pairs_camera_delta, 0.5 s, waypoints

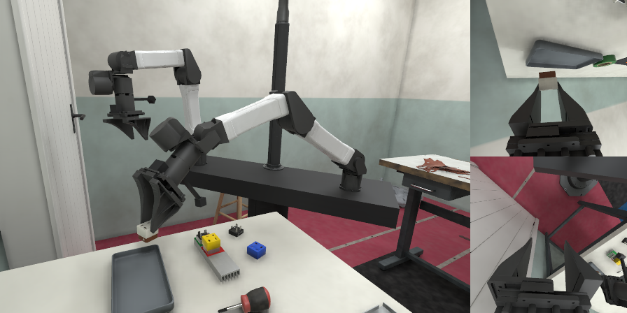R -335 -70 902, 3 98 21, 90 7 -43, 62. L -187 151 568, -49 72 -49, 81 16 -56, 31. Camera 379, 2 -97 -26

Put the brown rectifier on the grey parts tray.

R: position x=-11 y=-6 z=+11 rotation rx=+1.5 ry=-1.1 rz=+2.0 | L: position x=-2 y=+11 z=-2 rotation rx=+0.0 ry=+0.1 rz=-0.3 grip=-10
